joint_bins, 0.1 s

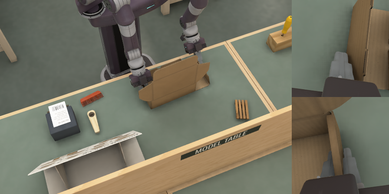R joints -13 26 68 79 20 -28 -5, 477 -128 29, 58 -3 -81, -5 -100 1, 13. L joints 1 60 13 128 0 -58 -5, 428 198 24, 60 2 -80, -4 -100 -5, 0. Torso joints 733. Base. Camera 1253 -465 1380, -49 21 -85, 46 89 -4

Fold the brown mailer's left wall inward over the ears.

128 128 128 128 128 128 128 0 125 128 128 128 130 127 129 0 128 128 128 128
